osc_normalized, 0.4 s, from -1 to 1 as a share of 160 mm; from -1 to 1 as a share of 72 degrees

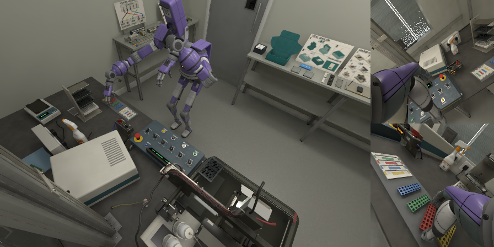R 651 -303 781, 1 1 -100, 90 43 1, 71, tips 15 3 124, 24 89 125, 6 89 125, -10 40 66. L 485 217 1179, 0 0 -100, -100 0 0, 96, tips 15 12 123, 21 -106 124, 4 -106 125, -13 -107 122. Base. Camera 1138 894 1855, -52 -38 -77, -64 76 5

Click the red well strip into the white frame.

[0.000, 0.001, 0.030, 0.000, 0.000, 0.000, -0.12, 0.006, 0.096, -0.007, -0.009, -0.060, -0.001, 0.000, -0.055, -0.009, 0.000, 0.000, -0.024, 0.000, 0.000, 0.000, 0.000, 0.000, 0.000, -1.00, 0.000, 0.000, 0.000, 0.000, 0.000, 0.000, 0.000, 0.000, 0.000, 0.000, 0.000, 0.000, 0.000, 0.000, 0.000]
